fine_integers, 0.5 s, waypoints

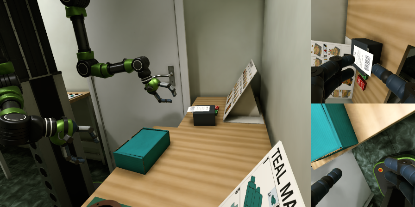R 413 -176 911, 21 47 -86, -27 -81 -51, 66, tips 0 -42 145, 12 41 147, -12 41 146. L 541 291 965, 80 18 -58, -56 -12 -82, 26, tips 0 22 145, 12 -21 147, -12 -21 146. Base. Camera 952 -551 1247, -49 81 -31, 87 48 -13
41271,-17589,91098,-25755,4385,-1761,6594,0,-4200,14530,1151,4103,14654,-1152,4107,14628,54086,29150,96522,-17838,14338,-7420,2619,0,2220,14508,1152,-2130,14706,-1151,-2087,14633,0,0,0

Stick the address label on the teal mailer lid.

41292,-17603,91077,-25756,4392,-1749,6635,0,-4177,14527,1151,4066,14652,-1152,4057,14638,57373,34584,88779,-15214,12244,-9328,2610,0,2247,14515,1152,-2098,14725,-1151,-2082,14639,-15,-3,0
